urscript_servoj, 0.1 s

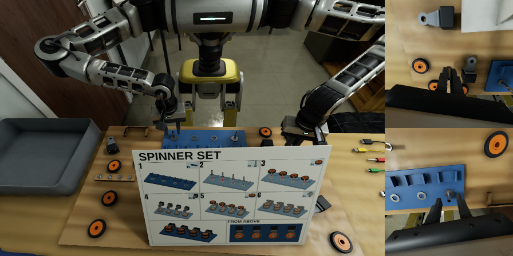R joints 85 45 -109 130 72 -75 80, 303 -141 70, 0 0 -100, 14 -99 0, 34. L joints 85 66 -105 118 -102 74 -139, 365 272 73, 0 0 -100, -23 -97 0, 8. Torso joints 410. Base. Camera 701 -24 593, -62 -6 -78, -5 100 -4
servoj([1.4807, 0.7782, -1.8991, 2.2617, 1.2644, -1.3157, 1.3904]) # right
rq_move(176) # right
servoj([1.4820, 1.1432, -1.8345, 2.0636, -1.7721, 1.2886, -2.4226]) # left
rq_move(236) # left
set_torso([0.410])
set_base([0.000, 0.000, 0.0000])

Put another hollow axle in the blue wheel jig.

servoj([1.5411, 0.8151, -1.8496, 2.3042, 1.3522, -1.3640, 1.3710]) # right
servoj([1.4829, 1.0008, -1.7961, 2.0697, -1.7601, 1.3341, -2.2138]) # left
rq_move(255) # left
